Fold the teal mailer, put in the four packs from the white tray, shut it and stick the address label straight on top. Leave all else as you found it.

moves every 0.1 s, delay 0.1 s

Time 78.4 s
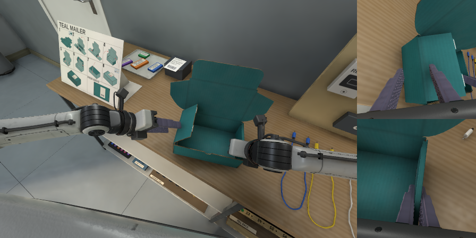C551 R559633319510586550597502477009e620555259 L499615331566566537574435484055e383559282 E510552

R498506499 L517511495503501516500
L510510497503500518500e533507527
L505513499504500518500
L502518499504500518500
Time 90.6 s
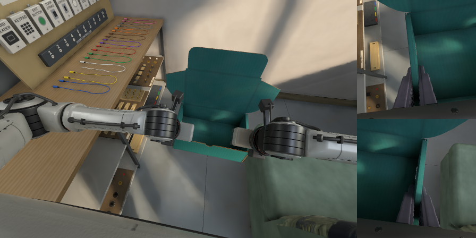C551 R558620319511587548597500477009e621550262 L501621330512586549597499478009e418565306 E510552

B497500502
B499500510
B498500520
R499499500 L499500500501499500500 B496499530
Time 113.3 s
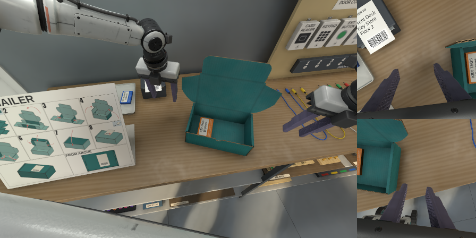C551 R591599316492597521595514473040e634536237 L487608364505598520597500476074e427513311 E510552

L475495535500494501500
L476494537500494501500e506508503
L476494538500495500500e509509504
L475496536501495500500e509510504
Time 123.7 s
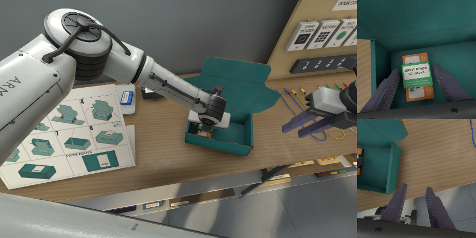C551 R591600316492597521595514473040e634536237 L532632346512588545597500474074e461530312 E510552

L498462501e491474499
L495465502e491475498
L493470502e490478498
L490477503499500501483e487484499
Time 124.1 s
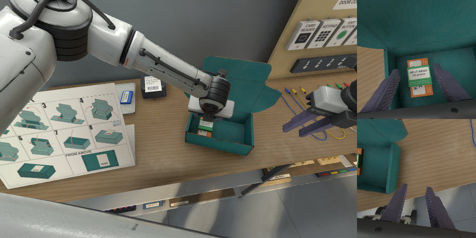C551 R591599316492598521595514473040e634536237 L531616347512588545597500474074e457519312 E510552

L485487503495500502500
L480495504490500503500
L474498506488500503500
L469500508487500503500
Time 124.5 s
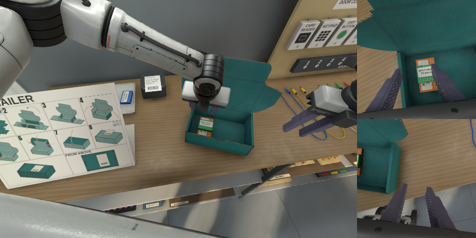C551 R591599316492597521595514473040e634536237 L524609348510592539597501474057e450515313 E510552

L463500511487500503500
L461500513487500503500e475505501
L459499515488500503500e480505501
L459499515488500504500
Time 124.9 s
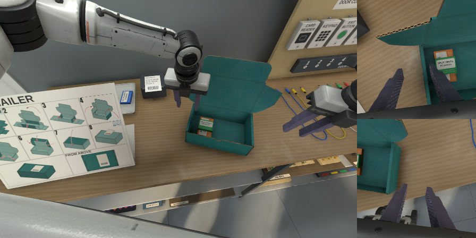C551 R591599316492597521595514473040e634536237 L509609353506598520597500474057e439518314 E510552

L460499516488500504500
L462498518489500504500
L465497523493499502500
L469495529497498501500
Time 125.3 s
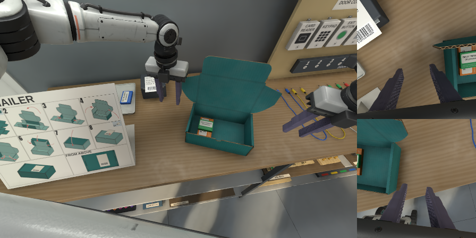C551 R591599316492597521595514473040e634536237 L492609360500600502597500474057e434522314 E510552

L469495534500498501500
L471494537501498501500e510505501
L470494537
L471493534501498500500
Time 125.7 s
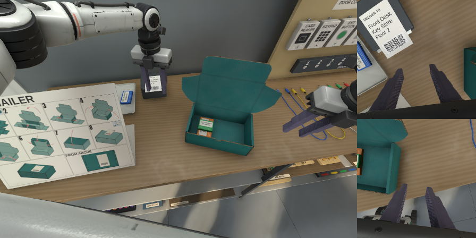C551 R591599316492597521595514473040e634536237 L478607374500600499597500477057e435526315 E510552

L470495525
L468497516501498501500
L465499506501498501500
L462500498
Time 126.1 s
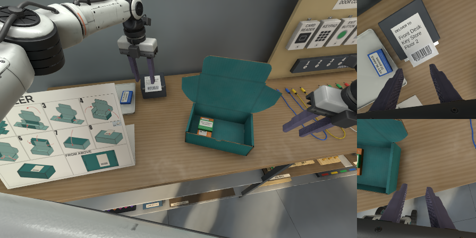C551 R591599316492597521595514473040e634536237 L465604385500600500598500479057e439530315 E510552

L457501494500499500500e460492494
L453501492500499500500e459491491
L449502490500499500500e458493489
L447502489500499500500
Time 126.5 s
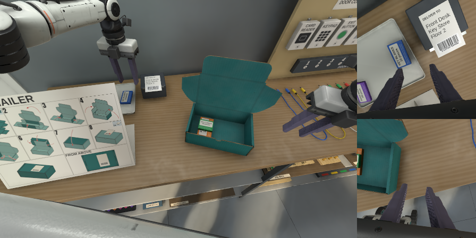C551 R591599316492597521595514473040e634536237 L447605383500600500598500481057e423527313 E510552

L446503488
L446504488500499500500
L447505488
L449505488499499500500e476499485
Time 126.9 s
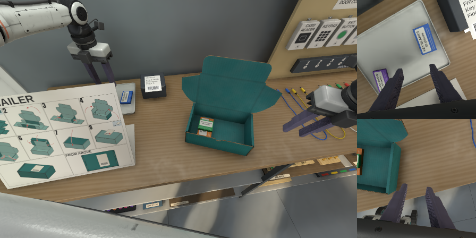C551 R591599316492597521595514473040e634536237 L423606379500600500598500482057e405526306 E510552

L453506488e480500486
L458506490500499501500
L464509490500498501500
L470509492
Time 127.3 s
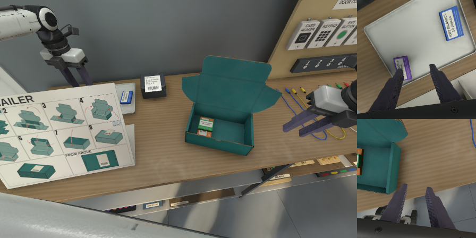C551 R591599316492597521595514473040e634536237 L403608374500600500599500483057e395527300 E510552

L479509495
L487513497500499500500
L494526499
L498535500
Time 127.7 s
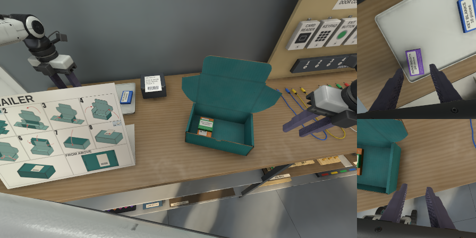C551 R591599316492597521595514473040e634536237 L393613371500600500599500485057e392530298 E510552

L500526500
hold
L500500500
hold
